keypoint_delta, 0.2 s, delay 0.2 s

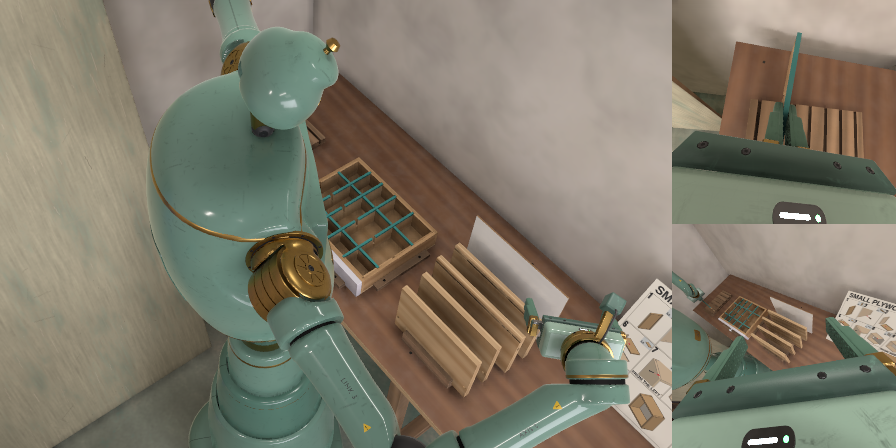R 407 996 590, 13 55 82, 99 1 -16, 110. L -191 1441 1433, -36 76 55, 84 0 55, 5. Base. Camera 1566, 3 80 60, 100 -4 0

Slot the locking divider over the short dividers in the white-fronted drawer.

R500500500500500500500500500 L511497467539500510543500525 B500500500
